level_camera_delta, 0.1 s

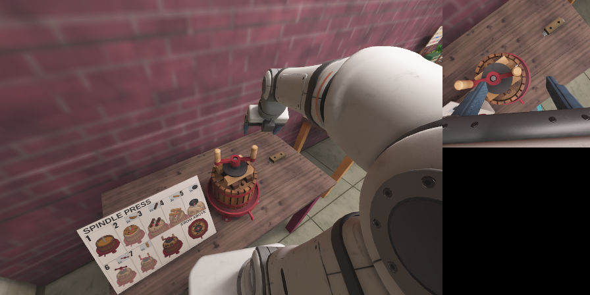R 137 366 472, 1 91 42, 100 0 -2, 91. Base. Camera 833, 0 69 73, 100 0 0

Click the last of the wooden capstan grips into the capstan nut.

R500500500500500500519 B500500500
